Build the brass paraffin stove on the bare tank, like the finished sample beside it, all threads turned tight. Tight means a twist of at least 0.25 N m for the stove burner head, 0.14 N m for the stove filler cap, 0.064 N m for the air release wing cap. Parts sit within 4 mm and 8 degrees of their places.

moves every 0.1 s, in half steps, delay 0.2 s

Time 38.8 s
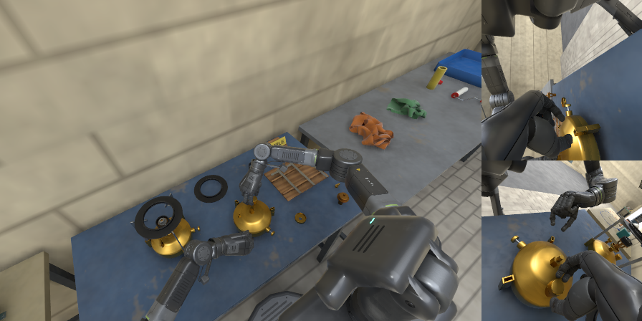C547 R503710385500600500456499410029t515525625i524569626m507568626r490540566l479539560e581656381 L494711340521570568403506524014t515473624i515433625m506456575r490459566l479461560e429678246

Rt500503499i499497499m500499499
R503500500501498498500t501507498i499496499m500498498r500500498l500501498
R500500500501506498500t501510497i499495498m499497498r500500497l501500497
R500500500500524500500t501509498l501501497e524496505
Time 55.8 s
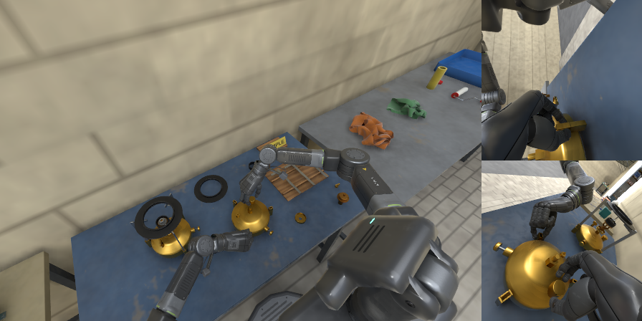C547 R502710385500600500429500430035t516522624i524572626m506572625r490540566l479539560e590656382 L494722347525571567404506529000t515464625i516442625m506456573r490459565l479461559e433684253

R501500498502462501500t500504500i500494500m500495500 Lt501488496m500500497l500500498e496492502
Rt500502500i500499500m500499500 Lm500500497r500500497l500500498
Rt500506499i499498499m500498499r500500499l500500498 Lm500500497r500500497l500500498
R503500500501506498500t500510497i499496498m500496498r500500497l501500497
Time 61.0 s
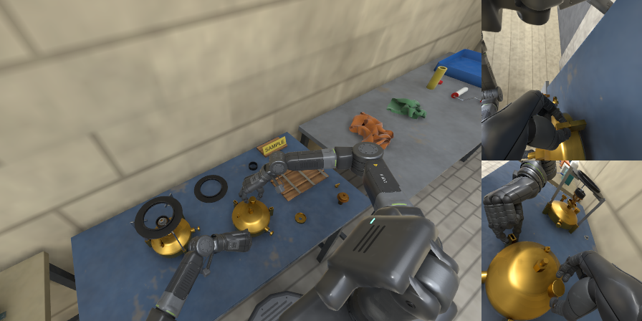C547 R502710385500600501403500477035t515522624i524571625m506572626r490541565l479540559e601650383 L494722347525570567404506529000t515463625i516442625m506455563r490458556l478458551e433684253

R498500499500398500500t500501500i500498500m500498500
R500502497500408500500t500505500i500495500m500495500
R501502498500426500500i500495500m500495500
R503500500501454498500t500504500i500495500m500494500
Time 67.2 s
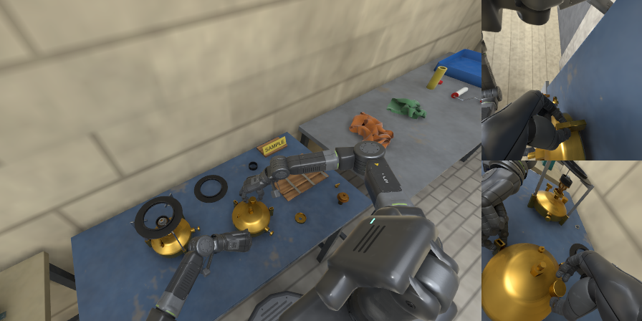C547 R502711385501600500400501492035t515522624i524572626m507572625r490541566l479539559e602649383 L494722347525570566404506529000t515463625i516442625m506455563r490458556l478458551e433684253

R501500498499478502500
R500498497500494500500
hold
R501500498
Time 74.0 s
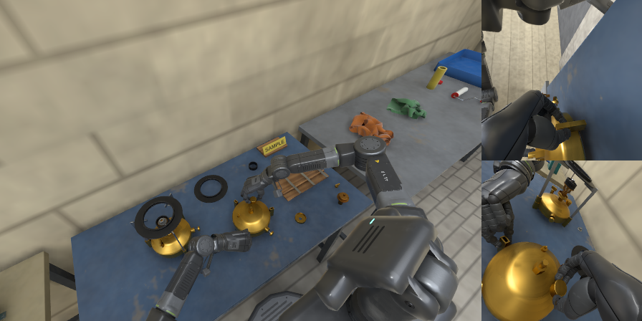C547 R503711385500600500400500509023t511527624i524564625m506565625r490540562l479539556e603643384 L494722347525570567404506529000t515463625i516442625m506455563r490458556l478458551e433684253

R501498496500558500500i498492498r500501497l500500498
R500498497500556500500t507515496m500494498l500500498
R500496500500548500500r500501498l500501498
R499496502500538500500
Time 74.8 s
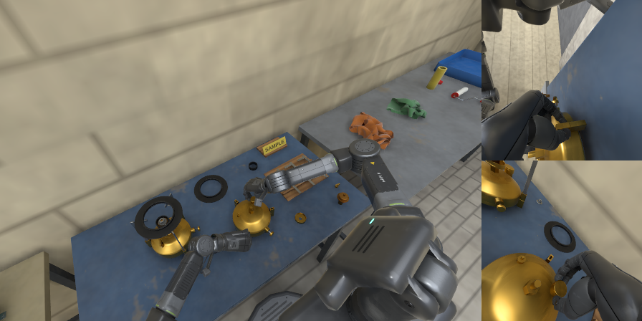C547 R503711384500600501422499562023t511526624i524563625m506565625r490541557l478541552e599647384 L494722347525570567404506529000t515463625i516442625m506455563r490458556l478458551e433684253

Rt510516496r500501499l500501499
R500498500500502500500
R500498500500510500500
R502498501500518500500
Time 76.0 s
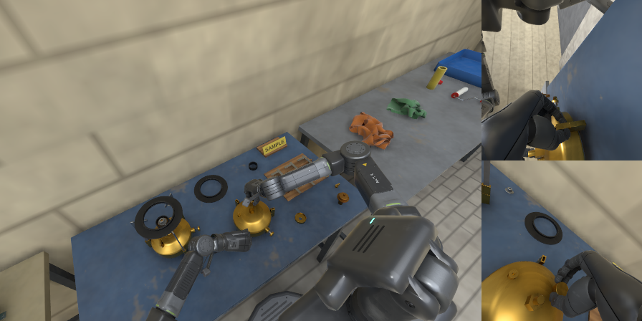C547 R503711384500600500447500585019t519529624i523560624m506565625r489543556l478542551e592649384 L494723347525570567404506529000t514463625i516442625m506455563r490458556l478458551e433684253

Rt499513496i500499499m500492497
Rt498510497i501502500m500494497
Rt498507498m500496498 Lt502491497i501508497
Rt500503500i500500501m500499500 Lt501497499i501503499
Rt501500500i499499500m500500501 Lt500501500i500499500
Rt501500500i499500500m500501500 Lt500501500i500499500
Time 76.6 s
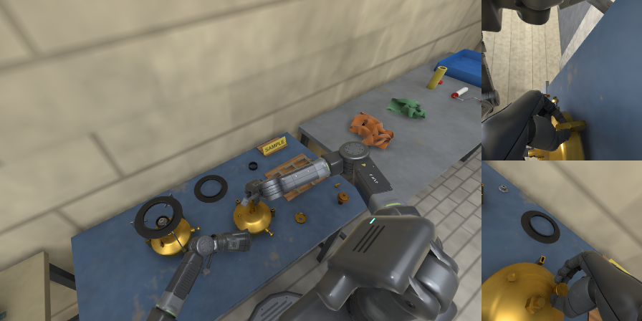C547 R503711384500600500450500587022t517526625i523560625m506565626r489543556l478542551e591649384 L494722347525570567405506529001t515464625i516442625m506455563r490458556l478458551e433684253

Rt500500499i500502500m500502500 Lt500502500i499498500
Rt499499500i500503500m500503500 Lt500502500i499498500
Rt499496500i500507500m500506500r500499501l500499501 Lt500507500i499494500m500500502r500501502l500501501
Rt498495499i500509500r500500503l500500503 Lt500508500i499493500r500503503l500500503
Rt497496499i501508500r500498506l500499504 Lm500501507r500502506l500501504
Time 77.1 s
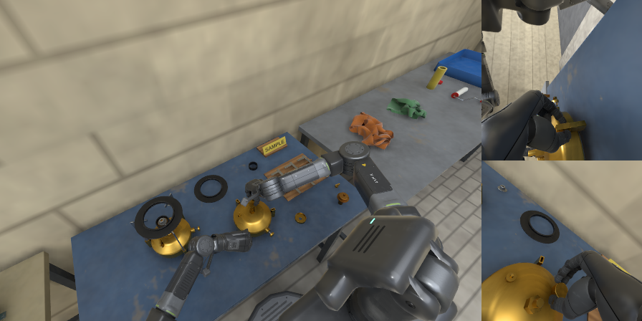C547 R503711384500600500450500587026t518524625i523562625m506568626r489543556l478542551e591649384 L494722347525571566404506529004t514467625i515439625m506455563r490458556l478458551e433684253

Rt498500500r500499504l501498506 Li500497500m500501504l501503504
Ri501502500r501497504 Lm500501507r500500503l501502505
Rr501498504l501500502 Lm500500505r500500502
Ri500501500l500500502 Lm500500505r500500502
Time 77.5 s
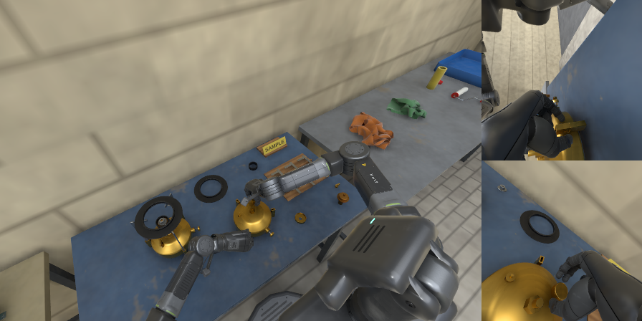C547 R503711385500600500450500587036t516520624i524570625m506572626r490541561l478541555e591649384 L494722347525570566404506529014t514474625i515433625m507456568r490460561l478460555e433684253

Rr500500502 Lt501500500r500500502l500500502
Rr499501502l501499502 Lr500500502
Rl501499501 L500498497r500500502
R500498500 L500494497
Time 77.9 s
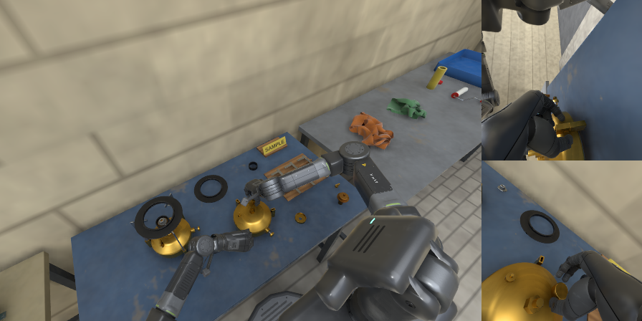C547 R503711384500600500450500587036t516521625i524572625m506572626r490540565l478539559e591649384 L494722347525570566404506529015t515474625i515432625m507457574r490460564l478461559e433684253

R500492500 L498484493
R501484498 L496474486
R501468498 L493460478
R501454498e500468503 L491452474
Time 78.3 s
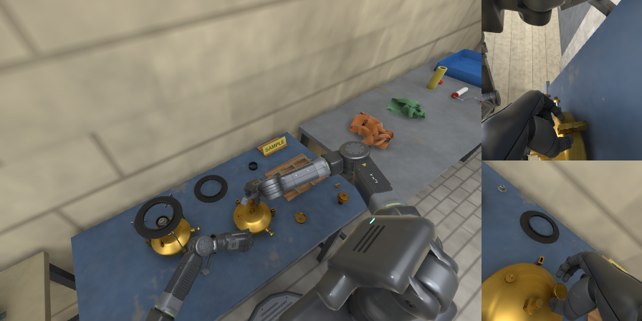C547 R503710385500600500450500587036t516521625i524572625m506572626r490540566l479539560e591649384 L494720346525570567404506529015t515474625i515432625m507457574r490460566l478461560e432683253

R500442497e500464503 L493456475
R500444497t499504500i500498501m500496500 L495466482
R500458500t499506500i500496501m500494500 L498480490
R502478501i500495500
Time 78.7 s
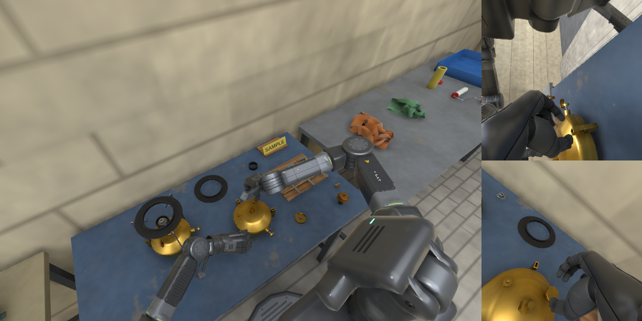C547 R503700384500600500450500587035t516521625i524572625m506572626r490540566l479539560e592643384 L492712341525570567404506529015t515474625i515432625m507457574r490460566l478461560e429679248

Rt500502499i500498499m500498499
R501496498t501507499i500495499m500496499r500500499l500500499
Rt500503499i500498499m500498499l500501500
Rt501507499i499496500m500496499r500500498l500500499
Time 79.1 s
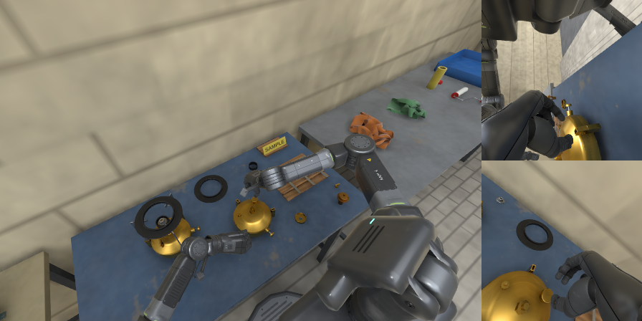C547 R503696384500600500450500587024t515528624i524567625m506566625r490540566l479539560e592641384 L492710340525570567404506529015t515474625i515432625m507457574r490460566l478461560e428678247

Rt500498501i500500501m500501501r500500501l500500501
Rm500502501r500500501
L500500500
L498500499
Rt500499500
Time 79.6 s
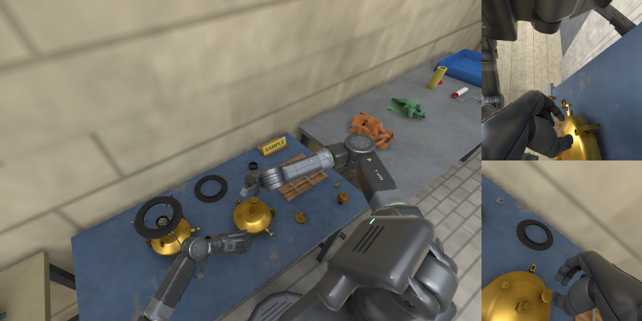C547 R503696384500600500450500587021t515529625i524565626m506565625r490540566l478539560e592641384 L492710340525570566404506529015t515474625i515432625m507457574r490460566l478461560e428678247

hold
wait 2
R500500497
R497500495499498502500
R494500492495496503500e506518500
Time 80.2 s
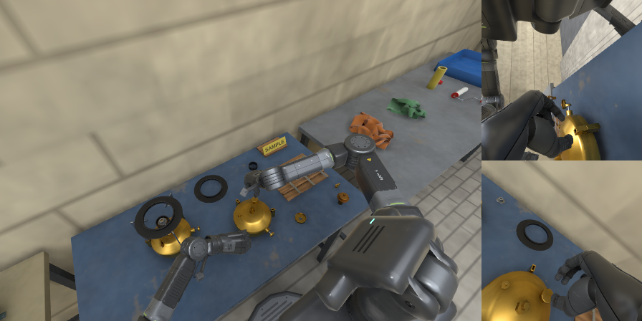C547 R503696384500600500450500587022t515528625i524565626m506566626r490540566l478539560e592641384 L491710340525570566404506529015t515474625i515432625m507457574r490460566l478461560e428678247

R492500488493494505500e504528498
R492500488493494505500e503538497
R492500485492492506500e505540497
R491498486491492508500e510544495
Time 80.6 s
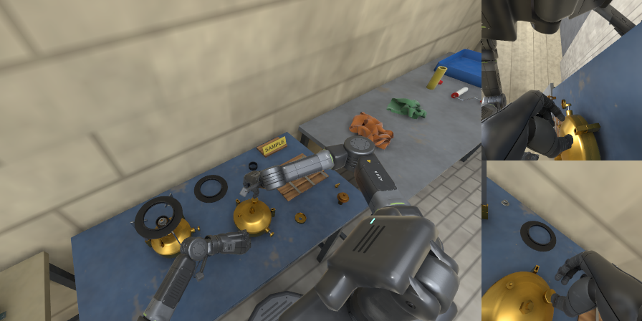C547 R502696383498600497448502585022t515528625i524565626m506566626r490540566l478539560e592644384 L491710340525570567404506529015t515474625i515432625m507457574r490460566l478461560e428677247

R491496486489490509500e514550493
R495494490489490509500e512556489
R500498494489492512500e518562486
R504496501489492512500e523564483
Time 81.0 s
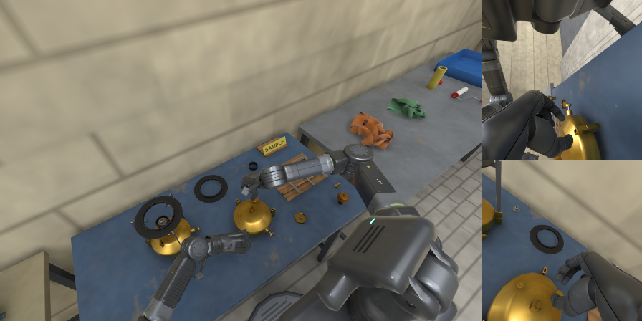C547 R499696380494599490443504582022t515528625i524565626m506566626r490540566l478539560e594653383 L491710340525570567404506529015t515474625i515432625m507457574r490460566l478461560e428677247

R509498508491494513500e524568479
R517498517491496513500e528568474
R526502525492498512500e532568470
R536506532494500513500e537568464
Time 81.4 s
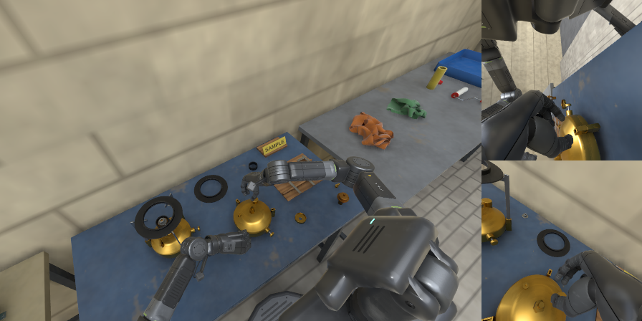C547 R500695380486598482438505578022t515528625i524565626m506566626r490540566l478539560e598666380 L491710340525570566404506529015t515474625i515432625m507457574r490460566l478461560e428678247

R546512538495502512500e541566459
R558516546496504510500e545562455
R570520551499506507500e546560450
R583526554500508506500e549556447
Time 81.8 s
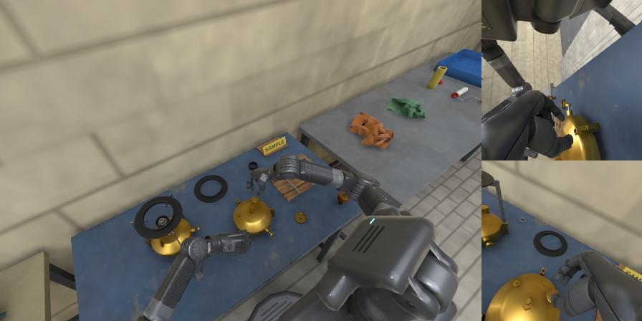C547 R508697387477595477437503578022t515528625i524565626m506566626r490540566l478539560e608683370 L491710340525570567404506529015t515474625i515432625m507457574r490460566l478461560e428677247

R594530553503510503500e552548444
R605532553504512501500e554542441
R612534551505512497500e554536441
R621536547507514492500e554530441
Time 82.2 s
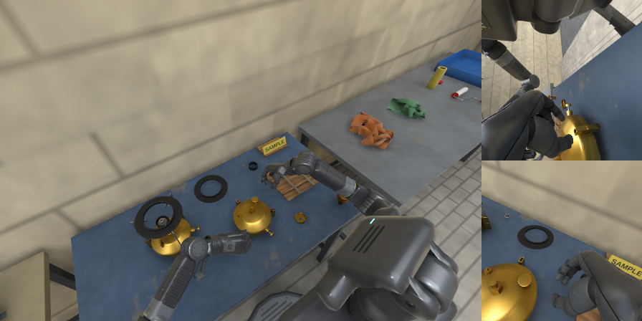C547 R525702398472594479442501581022t515528625i524565626m506566626r490540566l478539560e619694358 L492710340525570567404506529015t515474625i515432625m507457574r490460566l478461560e428677247

R625534540508514491500e551522441
R630532534508514488500e551516441
R631530527509512487500e552510444
R630526521508512485500e549506447
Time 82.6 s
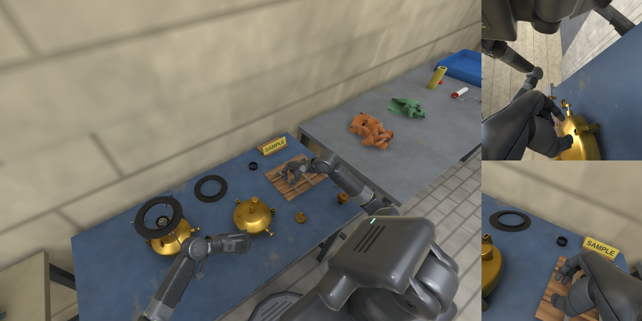C547 R547709407474595485449499586022t515528625i524565626m506566626r490540566l478539560e627698349 L492710340525570566404506529015t515474625i515432625m507457574r490460566l478461560e428678247

R624520516506510484500e544502450
R617514509507510483500e540496455
R608510504507508483500e537494458
R597506502506508484500e533494465
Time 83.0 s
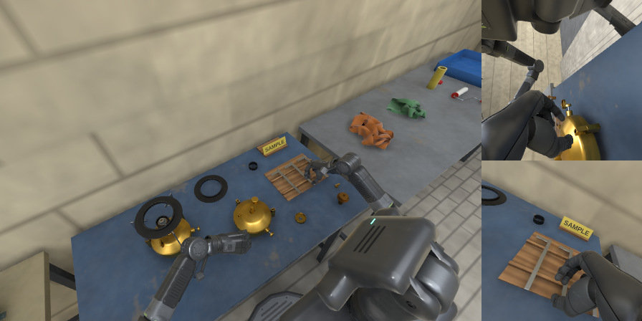C547 R578715413484598493457499590022t515528625i524565626m506566626r490540566l478539560e640699335 L492710340525570567404506529015t515474625i515432625m507457574r490460566l478461560e428677247

R587502501505506486500e528492471
R574502498503504487500
R561500497502504489500
R545498497502504491500
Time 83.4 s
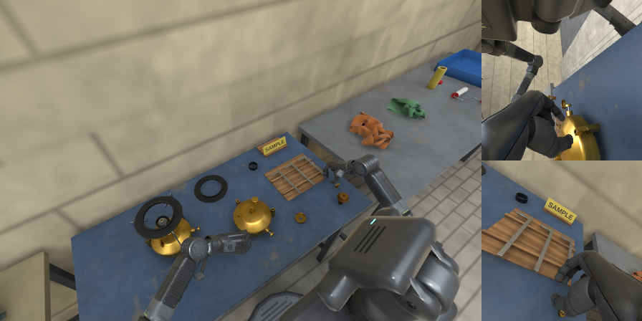C547 R596716413493600498461499592022t515528625i524565626m506566626r490540566l478539560e644698330 L492710340525570566404506529015t515474625i515432625m507457574r490460566l478461560e428678247

R531498498502502494500
R517498499501500496500
hold
hold
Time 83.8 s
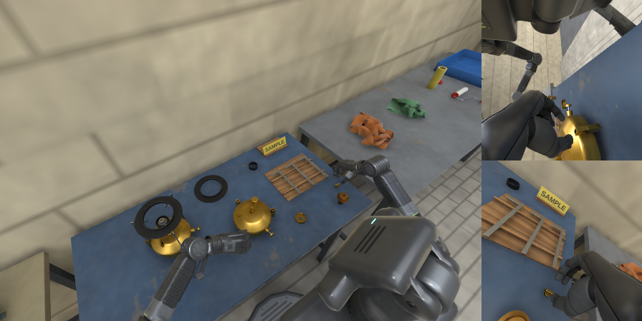C547 R607716413499600500463500593022t515528625i524565626m506566626r490540566l478539560e648697326 L492710340525570567404506529015t515474625i515432625m507457574r490460566l478461560e428678247

hold
hold
hold
R497500500
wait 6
R497510503
R496522505
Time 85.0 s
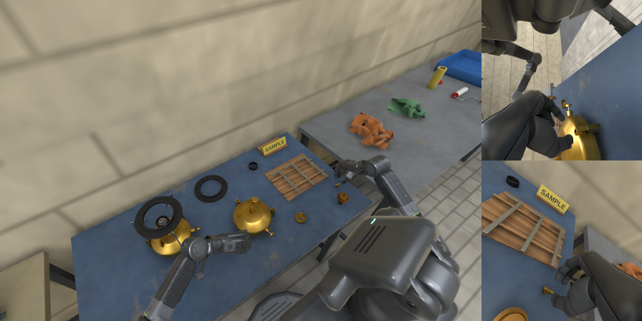C547 R607716413500600500463500593022t515528625i524565626m506566626r490540566l478539560e648696326 L492710340525570567404506529015t515474625i515432625m507457574r490460566l478461560e428678247

R498534506
R499542504
R499542504
R499536502
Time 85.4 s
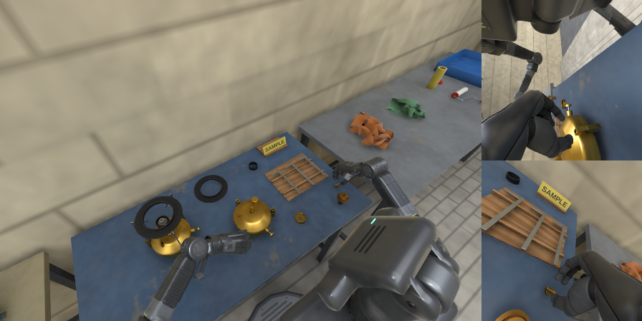C547 R607721414500600500463500593022t515528625i524565626m506566626r490540566l478539560e647697325 L492710340525570567404506529015t515474625i515432625m507457574r490460566l478461560e428678247

R499524502
R498516499
hold
hold
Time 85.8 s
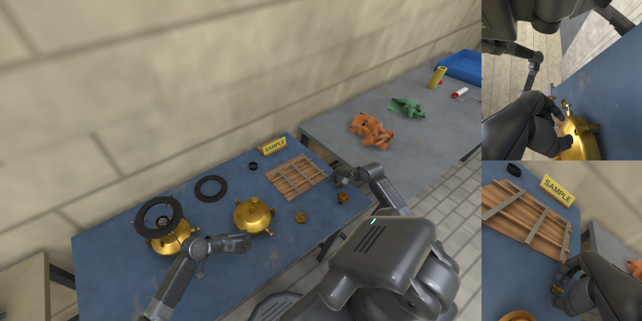C547 R607728414500600500463500593022t515528625i524565626m506566626r490540566l478539560e646700323 L492710340525570567404506529015t515474625i515432625m507457574r490460566l478461560e428678247

hold
Rt500506500i500493500m500494500
hold
Rt500506500i500493500m500494500
Rt500505500i500493500m500494500
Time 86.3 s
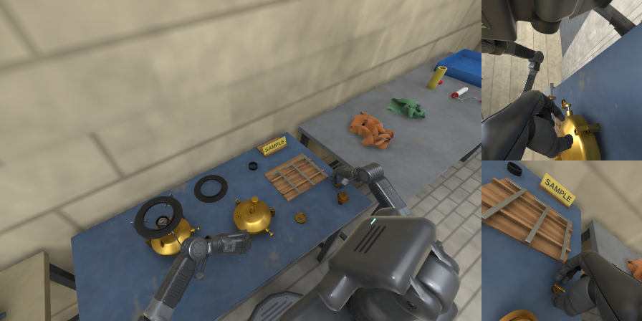C547 R607729414500600500463500593014t515532625i524560626m506561626r490540566l478539560e646700323 L492710340525570567404506529015t515474625i515432625m507457574r490460566l478461560e428678247

Rt500505500i500493500m500494500
Rt500505499i500493499m500494499
Rt500501499i499496499
Rt500506498i499496499r500500499l501500499
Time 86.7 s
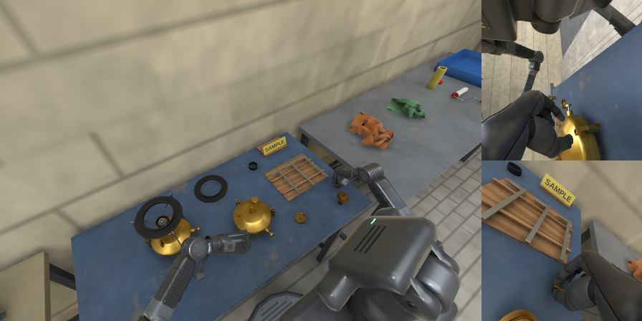C547 R607729414500600500463500593004t515536625i524553626m506555626r490540566l478539560e646700323 L492710340525570567404506529015t515474625i515432625m507457574r490460566l478461560e428678247

Rt501511496i498495498m500497498r500500497l501500497
Rt502514495i498494497m499496497
Rr500500497l501500497
Rt502512496i499493497m499494497r500500497l501500497
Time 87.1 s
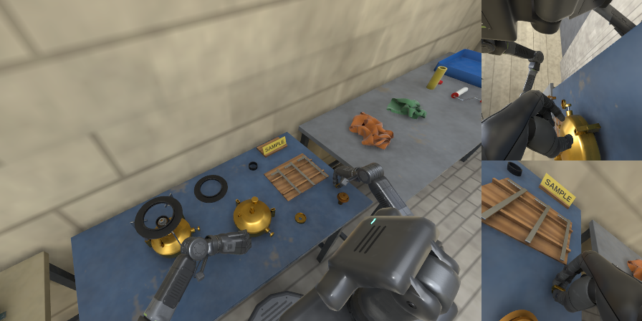C547 R607729414500600500463500593002t515537624i524552626m507555625r490540565l479539558e646700323 L492710340525570567404506529015t515474625i515432625m507457574r490460566l478461560e428678247

Rm500494498
Rr500500497l500500498
Rr500501497l500500498
R500494500
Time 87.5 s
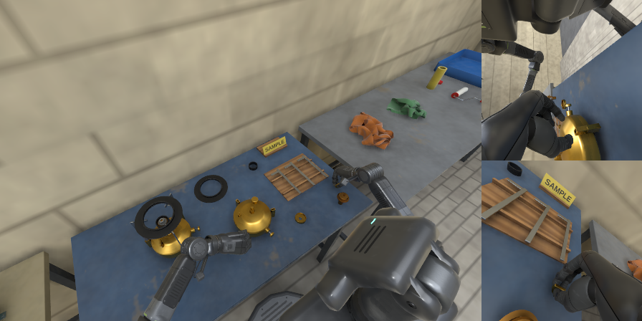C547 R607729414500600500463500593002t515538624i525553626m506555625r490540561l479539555e646700323 L492710340525570567404506529015t515474625i515432625m507457574r490460566l478461560e428678247

R500486500r500501497l500501498
R493470499500498500500
R484452497497492500500
R465440491492482503500r500501499l500501499
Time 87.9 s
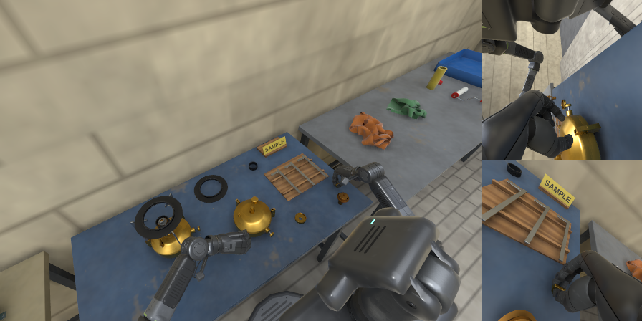C547 R606726414500600500463500593002t515537624i525553626m506555626r490541558l478540552e646699324 L492710340525570567404506529015t515474625i515432625m507457574r490460566l478461560e428678247

R439440481483468507500
R413442474481454510500
R399444470478444513500r500501499l500501499e481472576
R391446466480438514500e467476577
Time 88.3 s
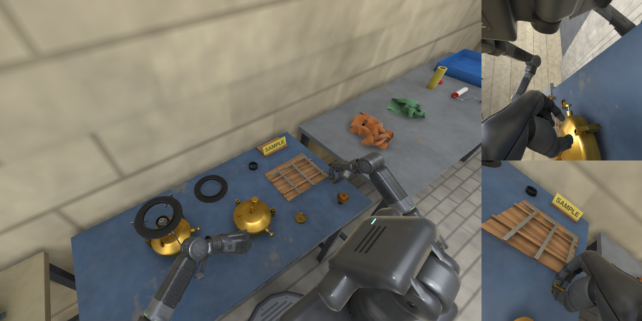C547 R595714411497599490444507583001t515537624i525553626m506555626r490541557l478541551e647693334 L492710340525570567404506529015t515474625i515432625m507457574r490460566l478461560e428678247

R393446464482436514500e457480577
R393444462487434515500e447484573
R392442459488434516500e434490570
R397444457493434517500e422494565
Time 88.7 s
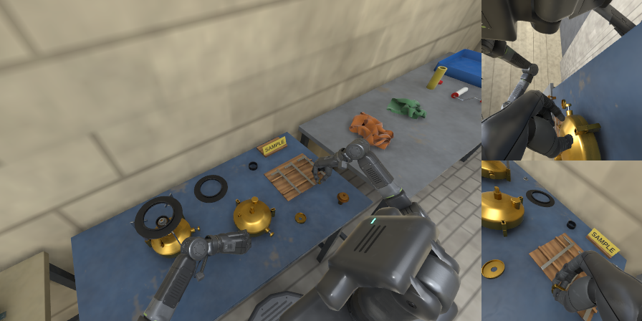C547 R573703403496597476413509549001t515538624i525553626m506555626r490542556l478542551e639689350 L492710340525571566404506529015t515474625i515432625m507457574r490460566l478461560e428678247

R399446457495434517500e426486563
R402450457497434519500e433476558
R405452457498436517500e436466555
R409456455500434518500e431464551
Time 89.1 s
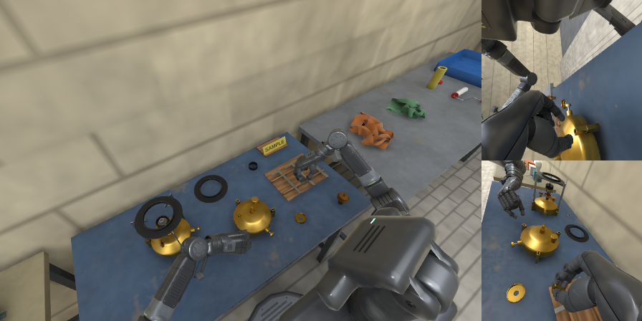C547 R552692394498596471400499503001t515537624i525553626m506555626r490542556l478542551e624685363 L492710340525571566404506529015t515474625i515432625m507457574r490460566l478461560e428678247

R412462455503434518500e426468545
R418470457504436520500e428464540
R421476457505436518500e429460536
R423482457505434518500e423460531
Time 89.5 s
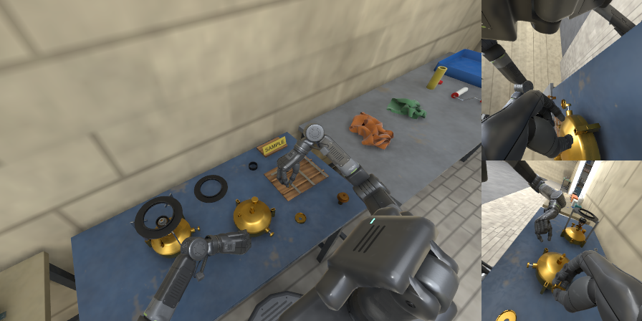C547 R536685386500596471408489462001t515537624i525553626m506555626r490542556l478542551e613680371 L492710340525571566404506529015t515474625i515432625m507457574r490460566l478461560e428678247

R426490457507434517500e421456526
R429500459508436515500e418458518
R432510462508436515500e417458513
R432522465509434514500e413452509
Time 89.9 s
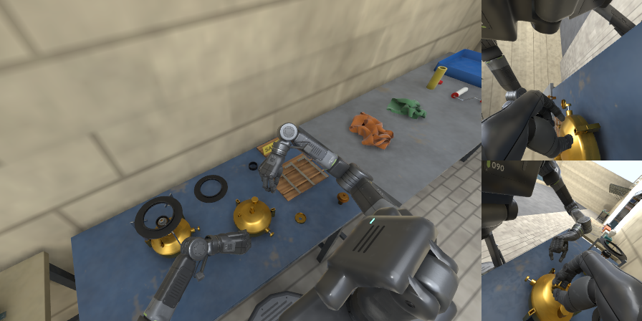C547 R519682376501597477442482420001t515537624i525553626m506555626r490542556l478542551e593669379 L491710340525570567404506529015t515474625i515432625m507457574r490460566l478461560e428677247

R434532469511436512500e411448504
R435540475511436512500e407452493
R433552479514434512500e397458481
R432560483516436509500e393458470
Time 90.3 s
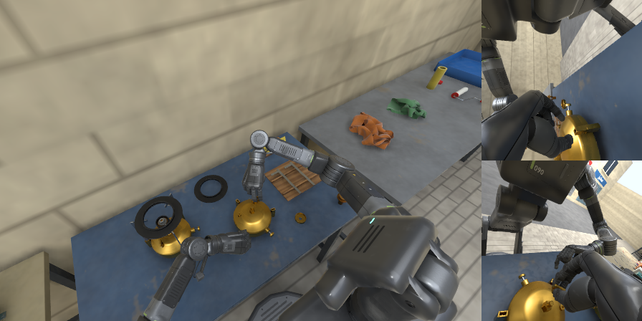C547 R505688370502599484486484402001t515537624i525553626m506555626r490542556l478542551e574659379 L491710340525571566404506529015t515474625i515432625m507457574r490460566l478461560e428678247

R434566490517440507500e391468458
R446558498516450506500e405480454
R460542500513464506500t502511497m499493497r499501500
R479524500509480505500
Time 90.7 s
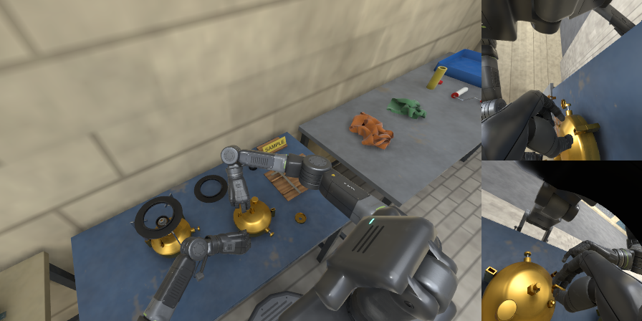C547 R491701368502600496529495404001t515537624i525553626m506555626r490542556l478542551e552652371 L491710340525570566404506529015t515474625i515432625m507457574r490460566l478461560e428678247

R493510499
R500502500502498501500
hold
hold
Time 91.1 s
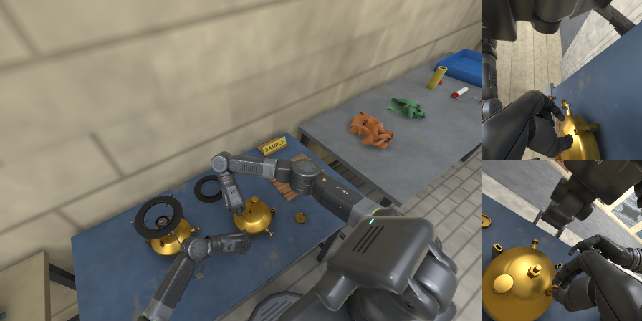C547 R488705369500600500537500407002t515537624i525553626m506554625r490543556l478542551e547652368 L491710340525570567404506529015t515474625i515432625m507457574r490460566l478461560e428678247

hold
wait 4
R504500498
R506500500
hold
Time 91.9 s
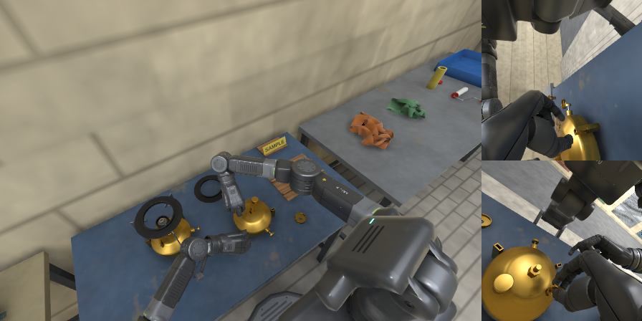C547 R488705369500600500538500407002t515537624i525553626m506554625r490543556l478542551e547652368 L491710340525570566404506529015t515474625i515432625m507457574r490460566l478461560e428678247

hold
hold
R501502498
R503506497
R504508498
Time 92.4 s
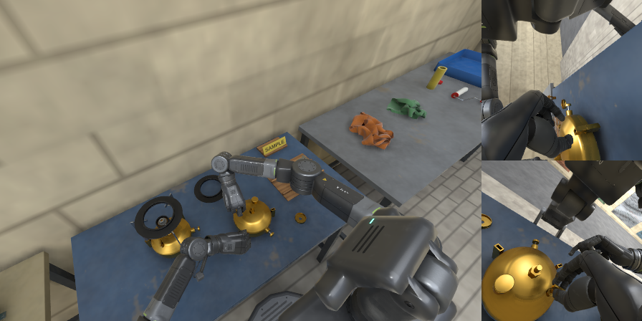C547 R488705369500600500538500407002t515537624i525553626m506554625r490543556l478542551e547652368 L491710340525570567404506529015t515474625i515432625m507457574r490460566l478461560e428678247

R503508500
R503508500
R501508498
R501506498
